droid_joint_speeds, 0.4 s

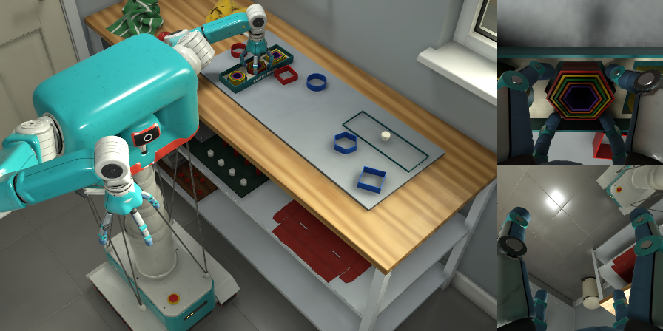R joints 108 66 -70 96 -64 105 148, 431 -241 387, 0 0 -100, 0 100 0, 126, tips 0 -73 123, 72 0 123, 0 72 123, -72 0 123. L joints -52 22 72 110 -119 105 74, -104 643 46, 0 0 -100, -67 74 0, 75, tips 0 44 123, 44 0 123, 0 -44 123, -44 0 123. Torso joints 416. Base. Camera 1206 -560 1459, -50 44 -75, 67 74 -2

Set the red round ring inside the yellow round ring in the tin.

[0.00, 0.00, 0.00, 0.00, 0.00, 0.00, 0.00, 0.00, 0.000, 0.000, 0.000, 0.000, 0.000, 0.000, 0.000, 0.000, 0.000, 0.000, 0.000, 0.000, -0.16, 0.02, 0.23, -0.19, 0.14, 0.04, -0.29, 0.39, 0.000, 0.000, 0.000, 0.000, 0.000, 0.000, 0.000, 0.000, 0.000, 0.000, 0.000, 0.000, 0.001, 0.000, 0.000, 0.000]
